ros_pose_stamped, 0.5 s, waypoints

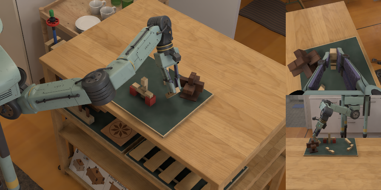R 765 -277 118, -5 -50 -86, -99 11 0, 19. Base. Camera -163 -1250 1380, 44 56 -70, 79 -61 1
pose: {position: {x: 0.7655, y: -0.2772, z: 0.1185}, orientation: {x: 0.645, y: -0.718, z: 0.174, w: 0.194}}
gripper: {position: 0.0192}
base: {forward: 0.0000, left: 0.0000, turn_left: 0.000}

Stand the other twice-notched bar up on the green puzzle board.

pose: {position: {x: 0.7713, y: -0.2449, z: 0.1230}, orientation: {x: 0.575, y: -0.634, z: 0.348, w: 0.383}}
gripper: {position: 0.0102}
base: {forward: 0.0001, left: -0.0001, turn_left: 0.000}
